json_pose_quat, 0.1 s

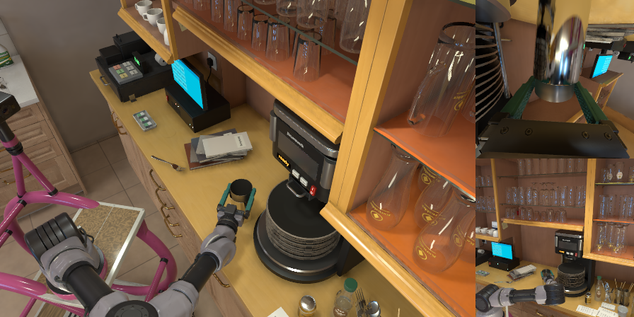R 687 252 1111, 8 100 1, -100 8 -1, 76. Camera 883 -531 2062, -18 69 -70, 98 21 -4
{"arm": {"position": [0.687, 0.252, 1.111], "rotation": [0.524, -0.479, 0.516, 0.478], "gripper": 0.076}}

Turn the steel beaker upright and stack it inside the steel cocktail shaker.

{"arm": {"position": [0.687, 0.252, 1.105], "rotation": [0.525, -0.478, 0.518, 0.477], "gripper": 0.066}}
